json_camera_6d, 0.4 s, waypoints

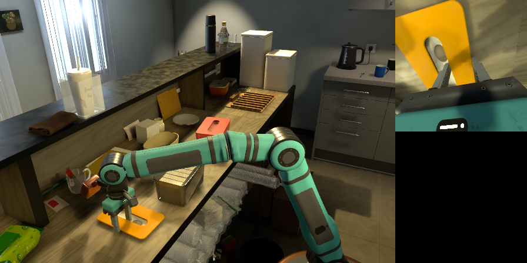R -263 321 1094, 2 90 43, -49 38 -78, 51. Base. Camera 774, -2 -90 -43
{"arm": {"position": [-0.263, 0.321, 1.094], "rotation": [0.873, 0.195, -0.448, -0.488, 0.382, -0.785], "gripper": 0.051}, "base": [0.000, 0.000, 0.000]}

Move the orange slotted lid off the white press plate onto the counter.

{"arm": {"position": [-0.280, 0.314, 1.054], "rotation": [0.872, 0.195, -0.448, -0.488, 0.382, -0.785], "gripper": 0.045}, "base": [0.000, 0.000, 0.000]}
